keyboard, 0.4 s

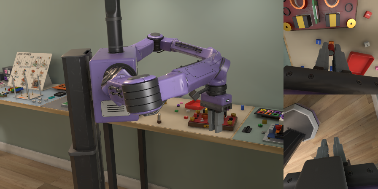R 229 417 993, 0 100 0, 60 0 -80, 16. L 337 480 1578, 0 100 1, -79 0 61, 14. Base. Camera 600, -1 28 96, 100 5 0

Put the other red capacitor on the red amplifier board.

L> a1 x14 B 0 0 -11.3
